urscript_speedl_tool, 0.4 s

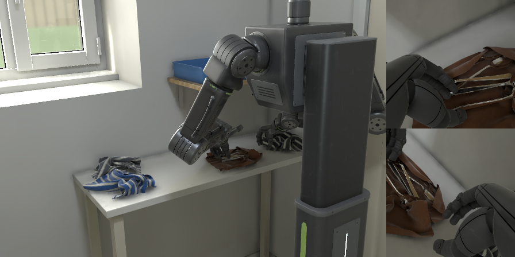R 273 558 1603, -10 97 23, -52 -24 82, 30, tips 13 18 105, 20 60 105, 5 60 105, -8 34 55, -18 33 50. L 116 589 1588, 35 91 23, 41 7 -91, 23, tips 12 -21 104, 18 -57 105, 3 -57 105, -11 -58 102, -23 -59 92. Base. Camera 1420, -1 29 96, 100 3 0

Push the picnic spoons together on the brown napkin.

speedl(in_tool([0.000, 0.000, 0.000, 0.00, 0.00, 0.00]), a=5) # right
rq_move(162) # right
set_thumb([0.000, 0.000, 0.000]) # right
set_index([0.000, 0.000, 0.000]) # right
set_middle([0.000, 0.000, 0.000]) # right
set_ring([0.000, 0.000, 0.000]) # right
set_little([0.000, 0.000, 0.000]) # right
speedl(in_tool([0.007, -0.002, -0.008, 0.03, -0.05, -0.08]), a=5) # left
rq_move(181) # left
set_thumb([0.000, 0.000, 0.000]) # left
set_index([0.000, 0.000, 0.000]) # left
set_middle([0.000, 0.000, 0.000]) # left
set_ring([0.000, 0.000, 0.000]) # left
set_little([0.000, 0.000, 0.000]) # left
set_base([0.000, 0.000, 0.000])
